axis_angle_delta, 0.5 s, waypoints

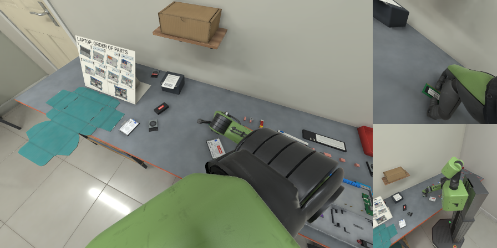R 330 -360 -4, 1 -2 -100, 59 -80 3, 14, tips 17 26 106, 17 65 108, 6 44 70, -10 40 63. Base. Camera 107 -36 604, 44 -27 -86, -53 -85 0

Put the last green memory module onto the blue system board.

position: 0.0 0.0 3.5; rotation: -0.70 0.50 -0.51 0.2; gripper: 1.1; thumb: 0.0 0.1 -0.1; index: 0.0 -0.3 -0.1; middle: 0.0 0.0 0.0; ring: 0.0 0.1 -0.1
base: 0.0 0.0 0.0
